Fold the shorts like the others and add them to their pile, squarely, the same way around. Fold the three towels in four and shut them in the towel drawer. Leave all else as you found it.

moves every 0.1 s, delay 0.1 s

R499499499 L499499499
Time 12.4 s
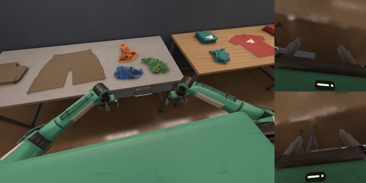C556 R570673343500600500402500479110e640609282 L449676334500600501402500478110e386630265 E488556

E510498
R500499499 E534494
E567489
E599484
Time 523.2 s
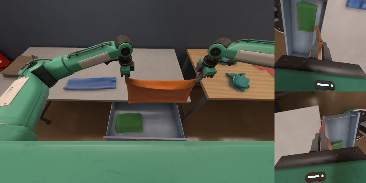C555 R593622355501600501501501400004e650544284 L485619355500600500499500600010e398580325 E500554

R499520483 L499520482
R499526487 L498525487
R499526498 L498526498
R499522509 L499524509
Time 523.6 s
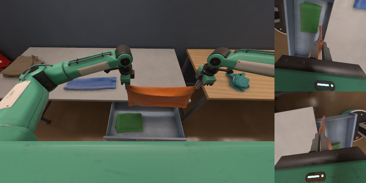C555 R593630350501600500500500400004e651547283 L485627349500600500499500600010e397585323 E500554

R499516518e489502520 L499517518
R499511522e489500519 L499510523
R499504525e488500519 L499505525
R499501526e486501521 L499502526
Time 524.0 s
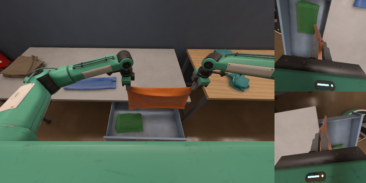C555 R593638356500600500500500400004e648548289 L485635356500600500499500600010e398587322 E500554

R499499527e486499520 L499499527
R499500527 L499499528
R499501528 L499501528
R498501528 L499501528
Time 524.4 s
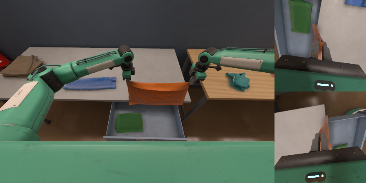C555 R593639368500600500500500400004e642548297 L485635368500600499499501600010e402586325 E500554

R498502526 L499503526
R499505525 L499505525e514495506
R499507525 L499508525
R499510524 L499510525
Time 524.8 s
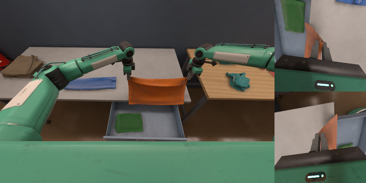C555 R593641380500600500500500400004e636550305 L485637379500600499499501600010e408585327 E500554

R499512524 L499513524
R499512522e480510519 L499512522e520508503
R499507513 L499507513
R499501504501500500500
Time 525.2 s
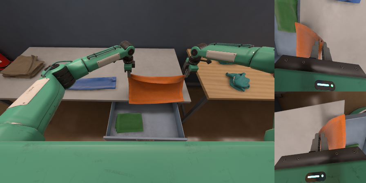C555 R593646391500600500501500400004e628555312 L485643390500600499499501600010e415586328 E500554

hold
L499498498501500500500
hold
hold
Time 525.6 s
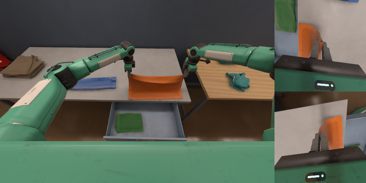C555 R593647392500600501501501400004e627555313 L485643391500600500499500600010e415586329 E500554

R499499500
L499499500
hold
hold
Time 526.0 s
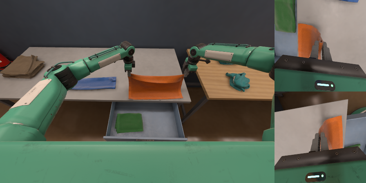C555 R593647392500600500500500400004e627555313 L485644391500600500499500600010e416586328 E500554

hold
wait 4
R499500509 L499500508
R499501518 L499501517
R499504521 L499503521
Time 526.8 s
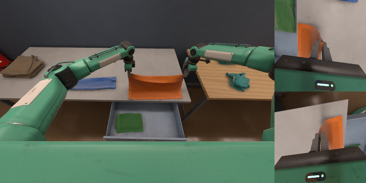C555 R593647394500600501501501400004e626556314 L485644393500600500499500600010e417586329 E500554

R499506519501499500500 L499506519502501500500
R499509516503499500500 L499510517503501500500
R499513514504500500500 L498513515504500500500
R498516513 L499516512
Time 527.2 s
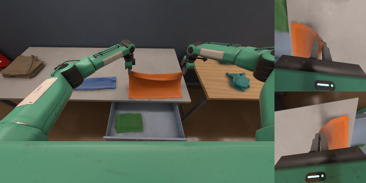C555 R593650402500600501501501400004e620560318 L485647402500600501500499600010e423586330 E500554

R499518511503500500500e483516510 L499518510503500500500
R499519509e483514509 L499518506
R499518506 L499517502
R498510502 L499510500
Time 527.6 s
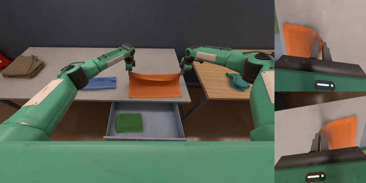C555 R593659408500600505501505400004e614566321 L485655406500600505500495600010e428588330 E500554

hold
R499498498
hold
hold
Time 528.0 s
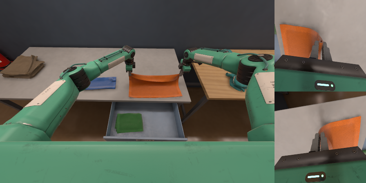C555 R593662409500600505501505400004e612568322 L485658407500600505500495600010e429590329 E500554

hold
R499498499 L499498498
hold
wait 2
R499498498
